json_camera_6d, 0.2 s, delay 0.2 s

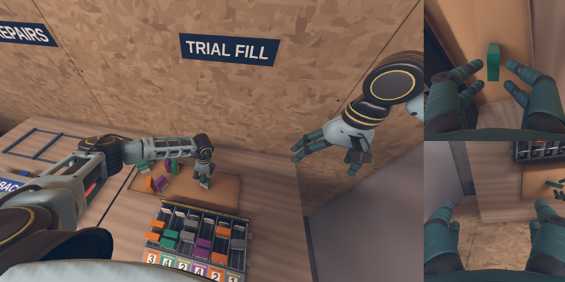R 288 47 414, 0 66 75, -95 -22 20, 112, tips 19 -66 131, 19 66 131, -19 66 131, -19 -66 131. L -34 161 749, 0 66 75, 50 -65 57, 31, tips 19 24 130, 19 -23 131, -19 -24 131, -19 23 131. Base. Head 17 49. Camera 786, 0 -66 -75
{"right": {"position": [0.288, 0.047, 0.414], "rotation": [-0.297, 0.717, -0.630, -0.955, -0.223, 0.197], "gripper": 0.112, "thumb": [0.019, -0.066, 0.131], "index": [0.019, 0.066, 0.131], "middle": [-0.019, 0.066, 0.131], "ring": [-0.019, -0.066, 0.131]}, "left": {"position": [-0.034, 0.161, 0.749], "rotation": [-0.865, -0.378, 0.328, 0.501, -0.650, 0.571], "gripper": 0.031, "thumb": [0.019, 0.024, 0.130], "index": [0.019, -0.023, 0.131], "middle": [-0.019, -0.024, 0.131], "ring": [-0.019, 0.023, 0.131]}, "base": [0.000, 0.000, 0.000], "head": [0.301, 0.849]}

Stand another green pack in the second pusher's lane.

{"right": {"position": [0.288, 0.047, 0.414], "rotation": [-0.297, 0.717, -0.631, -0.955, -0.223, 0.196], "gripper": 0.112, "thumb": [0.019, -0.066, 0.131], "index": [0.019, 0.066, 0.131], "middle": [-0.019, 0.066, 0.131], "ring": [-0.019, -0.066, 0.131]}, "left": {"position": [-0.035, 0.171, 0.759], "rotation": [-0.866, -0.378, 0.328, 0.501, -0.651, 0.571], "gripper": 0.031, "thumb": [0.019, 0.024, 0.130], "index": [0.019, -0.024, 0.130], "middle": [-0.019, -0.024, 0.131], "ring": [-0.019, 0.023, 0.131]}, "base": [0.000, 0.000, 0.000], "head": [0.301, 0.849]}
